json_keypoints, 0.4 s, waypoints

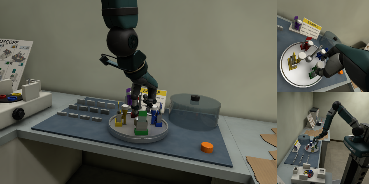R 395 -359 99, 5 4 -100, 59 -81 0, 20, tips 15 23 124, 15 71 126, 6 44 72. Base. Camera -186 -270 313, 96 -12 -26, -10 -99 7
{"arm": {"points": [388.8, -363.8, 219.1, 383.0, -342.9, 99.4, 406.5, -375.2, 99.3], "thumb": [15.3, 22.6, 124.4], "index": [15.2, 71.4, 125.8], "middle": [6.5, 43.7, 71.9]}, "base": [0.0, 0.0, 0.000]}

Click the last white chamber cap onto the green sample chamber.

{"arm": {"points": [389.5, -364.4, 225.0, 383.9, -344.2, 105.4, 405.4, -373.8, 105.0], "thumb": [15.3, 25.7, 123.4], "index": [15.2, 66.3, 124.8], "middle": [6.5, 43.7, 74.6]}, "base": [-0.1, 0.0, 0.000]}
